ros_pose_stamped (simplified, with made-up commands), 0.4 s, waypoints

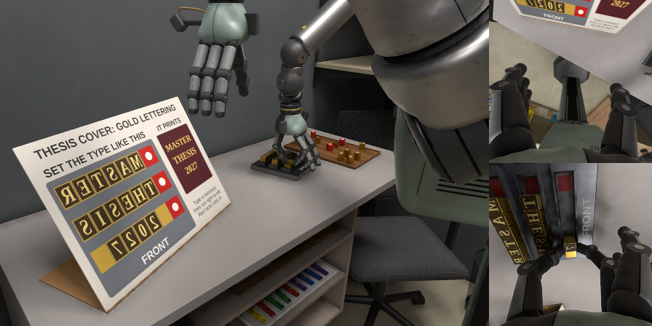R 401 -386 898, -6 -1 -100, -98 18 6, 13, tips 0 -17 145, 23 78 145, 0 14 146, -23 79 145. L 408 51 1179, 0 0 -100, 0 -100 0, 126, tips 0 76 145, 23 -74 147, 0 -74 147, -23 -74 147. Base. Camera 147 613 1316, 35 -85 -39, -92 -38 1
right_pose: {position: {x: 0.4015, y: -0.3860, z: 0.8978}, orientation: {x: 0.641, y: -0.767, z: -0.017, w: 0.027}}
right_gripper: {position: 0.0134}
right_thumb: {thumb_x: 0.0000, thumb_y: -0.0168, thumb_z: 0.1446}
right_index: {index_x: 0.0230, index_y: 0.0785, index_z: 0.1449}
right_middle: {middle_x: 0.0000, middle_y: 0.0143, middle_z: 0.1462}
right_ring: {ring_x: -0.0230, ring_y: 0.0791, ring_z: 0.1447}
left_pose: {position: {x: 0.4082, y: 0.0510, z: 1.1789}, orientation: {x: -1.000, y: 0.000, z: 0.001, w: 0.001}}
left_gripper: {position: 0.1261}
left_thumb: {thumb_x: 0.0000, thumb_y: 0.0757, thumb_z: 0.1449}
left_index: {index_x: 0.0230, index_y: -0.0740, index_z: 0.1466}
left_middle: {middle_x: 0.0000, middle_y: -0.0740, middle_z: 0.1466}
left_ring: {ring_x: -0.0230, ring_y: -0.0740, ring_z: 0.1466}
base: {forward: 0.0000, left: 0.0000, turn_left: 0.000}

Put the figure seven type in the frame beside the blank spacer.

right_pose: {position: {x: 0.4013, y: -0.3863, z: 0.8977}, orientation: {x: 0.641, y: -0.767, z: -0.017, w: 0.026}}
right_gripper: {position: 0.0222}
right_thumb: {thumb_x: 0.0000, thumb_y: -0.0215, thumb_z: 0.1448}
right_index: {index_x: 0.0230, index_y: 0.0787, index_z: 0.1449}
right_middle: {middle_x: 0.0000, middle_y: 0.0185, middle_z: 0.1466}
right_ring: {ring_x: -0.0230, ring_y: 0.0787, ring_z: 0.1448}
left_pose: {position: {x: 0.4082, y: 0.0510, z: 1.1789}, orientation: {x: -1.000, y: 0.000, z: 0.001, w: 0.000}}
base: {forward: 0.0000, left: 0.0001, turn_left: 0.000}
